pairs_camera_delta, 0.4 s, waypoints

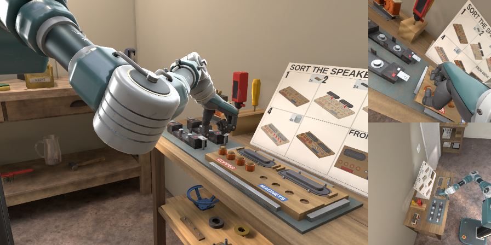R 96 42 793, 0 96 28, 88 -13 46, 14, tips 17 26 106, 17 67 107, 6 44 74, -10 40 66, -21 39 60. Base. Camera 334, 0 -96 -28

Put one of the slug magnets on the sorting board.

position x=-70 y=-19 z=+118 rotation rx=+0.4 ry=+0.0 rz=-0.1 grip=-3 thumb thumb_x=+0 thumb_y=+1 thumb_z=+1 index index_x=+1 index_y=-1 index_z=+1 ring ring_x=+0 ring_y=+0 ring_z=+0 little little_x=+0 little_y=+0 little_z=+0 | base forward=+0 left=+0 turn_left=+0.0
